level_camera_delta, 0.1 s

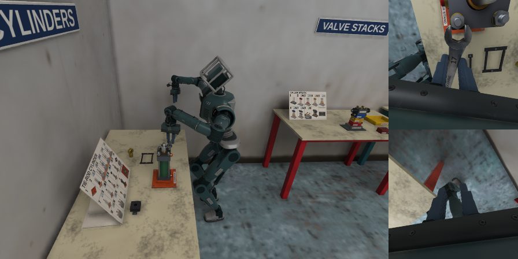R -138 752 1891, -1 100 1, 39 0 92, 25. L -111 741 1173, 0 100 -1, -97 0 22, 19. Base. Camera 967, 2 48 88, 100 -5 0

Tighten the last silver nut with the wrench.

R500500500 L499499507501499500481 B500500500
